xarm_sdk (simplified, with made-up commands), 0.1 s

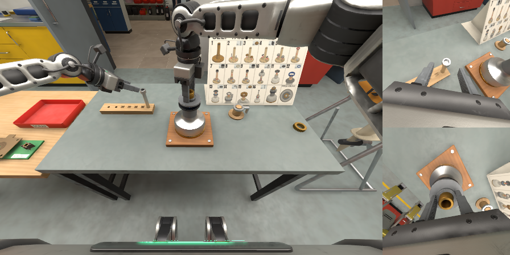R 501 8 194, 0 0 -100, 94 -34 0, 44. L 598 254 167, 57 -48 -67, -65 -76 0, 58. Base. Head 0 50. Camera 117 0 470, 64 0 -77, 0 -100 0
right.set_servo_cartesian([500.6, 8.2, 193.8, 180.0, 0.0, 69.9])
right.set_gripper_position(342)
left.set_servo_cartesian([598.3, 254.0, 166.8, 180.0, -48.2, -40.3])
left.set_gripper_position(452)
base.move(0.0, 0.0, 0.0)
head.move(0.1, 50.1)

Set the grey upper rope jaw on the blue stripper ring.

right.set_servo_cartesian([500.6, 8.2, 192.0, 180.1, 0.0, 70.0])
right.set_gripper_position(267)
left.set_servo_cartesian([598.6, 254.0, 166.4, 179.9, -48.2, -40.3])
